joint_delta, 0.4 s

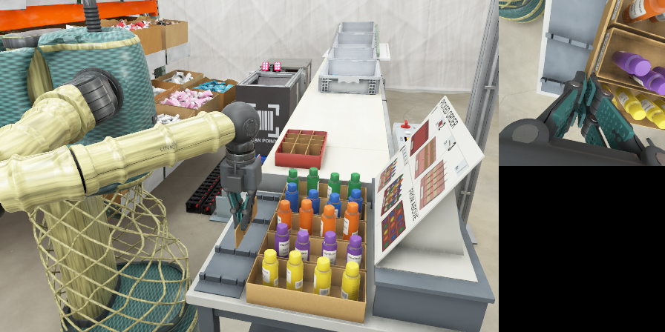R joints 108 92 75 128 -89 -93 -37, 499 -496 150, 0 0 -100, 95 -30 0, 2. Torso joints 569. Base. Camera 521 -1269 631, -1 91 -41, 100 0 -2

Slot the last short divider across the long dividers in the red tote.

R478403546519540499720498 T498 B500500500
